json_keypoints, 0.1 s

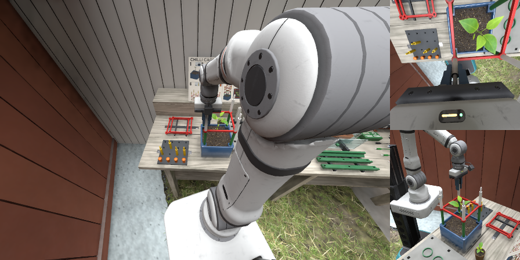R 404 -63 303, -1 0 -100, -32 -95 0, 14. Base. Head -18 48. Camera -2 126 735, 64 -21 -74, -31 -95 0
{"arm": {"points": [405.8, -62.6, 423.5, 409.9, -46.6, 303.4, 399.0, -78.7, 303.5]}, "base": [0.0, 0.0, 0.000], "head": [-0.313, 0.837]}

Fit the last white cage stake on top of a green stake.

{"arm": {"points": [405.9, -62.6, 423.3, 412.7, -38.5, 303.1, 396.3, -86.8, 303.4]}, "head": [-0.311, 0.837]}
